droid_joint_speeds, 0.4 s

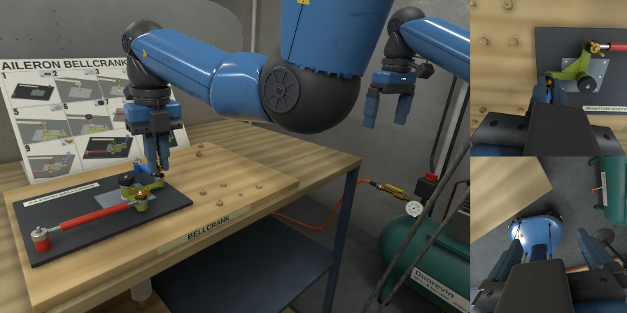R joints -3 -1 114 0 -113 4, 417 -195 132, 0 0 -100, 0 -100 0, 94. L joints 24 4 99 0 -103 167, 429 372 83, 0 0 -100, -20 98 0, 13. Torso joints 815. Camera -108 415 308, 87 -33 -37, -35 -94 2

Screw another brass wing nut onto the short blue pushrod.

[0.00, 0.00, 0.00, 0.00, 0.00, 0.00, 0.00, 0.00, 0.00, -0.03, 0.00, 0.03, -0.04, 1.00, 0.000]
